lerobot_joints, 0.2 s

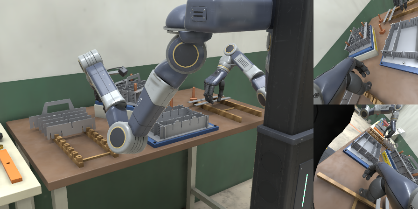R joints 43 41 -30 79 62 -115 -82, 457 -273 76, -1 0 -100, 1 100 0, 32, tips 15 23 125, 23 70 125, 6 70 125, -10 40 67, -22 39 60. L joints 47 36 -36 97 51 -95 -33, 498 248 113, 1 -3 -100, -76 65 -3, 20, tips 15 -30 124, 24 -65 126, 6 -64 125, -10 -41 65, -21 -39 59. Torso joints 610. Base. Camera -590 766 505, 79 -54 -30, -56 -83 0
{"right_j1.pos": 43.5, "right_j2.pos": 41.2, "right_j3.pos": -30.3, "right_j4.pos": 78.9, "right_j5.pos": 62.2, "right_j6.pos": -115.4, "right_j7.pos": -82.4, "right_grip.pos": 33, "right_thumb_x.pos": 15.2, "right_thumb_y.pos": 23.3, "right_thumb_z.pos": 124.6, "right_index_x.pos": 23.4, "right_index_y.pos": 70.4, "right_index_z.pos": 125.1, "right_middle_x.pos": 6.4, "right_middle_y.pos": 70.2, "right_middle_z.pos": 124.8, "right_ring_x.pos": -9.8, "right_ring_y.pos": 40.0, "right_ring_z.pos": 66.5, "right_little_x.pos": -21.6, "right_little_y.pos": 39.2, "right_little_z.pos": 59.9, "left_j1.pos": 47.3, "left_j2.pos": 36.3, "left_j3.pos": -35.5, "left_j4.pos": 97.2, "left_j5.pos": 50.9, "left_j6.pos": -95.0, "left_j7.pos": -33.0, "left_grip.pos": 21, "left_thumb_x.pos": 15.1, "left_thumb_y.pos": -29.6, "left_thumb_z.pos": 124.3, "left_index_x.pos": 24.1, "left_index_y.pos": -64.5, "left_index_z.pos": 125.7, "left_middle_x.pos": 5.8, "left_middle_y.pos": -64.1, "left_middle_z.pos": 125.3, "left_ring_x.pos": -9.8, "left_ring_y.pos": -40.7, "left_ring_z.pos": 65.4, "left_little_x.pos": -21.5, "left_little_y.pos": -38.9, "left_little_z.pos": 59.4, "t1.pos": 610.3, "forward.pos": 0.0, "left.pos": 0.0, "turn_left.pos": 0.0}

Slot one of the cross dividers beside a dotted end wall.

{"right_j1.pos": 43.5, "right_j2.pos": 41.2, "right_j3.pos": -30.3, "right_j4.pos": 78.9, "right_j5.pos": 62.2, "right_j6.pos": -115.4, "right_j7.pos": -82.4, "right_grip.pos": 34, "right_thumb_x.pos": 15.3, "right_thumb_y.pos": 23.0, "right_thumb_z.pos": 123.8, "right_index_x.pos": 23.4, "right_index_y.pos": 70.6, "right_index_z.pos": 125.1, "right_middle_x.pos": 6.4, "right_middle_y.pos": 70.4, "right_middle_z.pos": 124.8, "right_ring_x.pos": -10.6, "right_ring_y.pos": 40.0, "right_ring_z.pos": 66.0, "right_little_x.pos": -21.4, "right_little_y.pos": 39.2, "right_little_z.pos": 60.0, "left_j1.pos": 47.5, "left_j2.pos": 37.0, "left_j3.pos": -34.4, "left_j4.pos": 95.6, "left_j5.pos": 46.2, "left_j6.pos": -92.8, "left_j7.pos": -28.1, "left_grip.pos": 20, "left_thumb_x.pos": 15.1, "left_thumb_y.pos": -28.9, "left_thumb_z.pos": 124.3, "left_index_x.pos": 24.0, "left_index_y.pos": -64.3, "left_index_z.pos": 125.7, "left_middle_x.pos": 5.8, "left_middle_y.pos": -64.2, "left_middle_z.pos": 125.3, "left_ring_x.pos": -9.8, "left_ring_y.pos": -40.7, "left_ring_z.pos": 65.0, "left_little_x.pos": -21.2, "left_little_y.pos": -39.0, "left_little_z.pos": 59.3, "t1.pos": 610.3, "forward.pos": -0.2, "left.pos": 0.0, "turn_left.pos": 0.0}
